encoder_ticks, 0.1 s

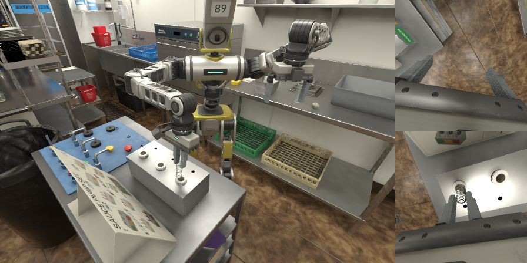R joints 95 26 -92 69 -93 92 88, 568 -168 197, 9 -10 -99, -70 -71 0, 21. L joints 133 37 -113 86 123 -97 44, 452 199 372, 0 0 -100, 0 100 0, 110. Torso joints 465. Base. Camera 1055 -130 646, -83 4 -55, 5 100 0
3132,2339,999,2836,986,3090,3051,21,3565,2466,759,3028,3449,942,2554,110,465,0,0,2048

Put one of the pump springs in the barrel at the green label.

3127,2327,998,2825,981,3082,3052,0,3565,2467,759,3029,3449,942,2554,110,465,0,0,2048
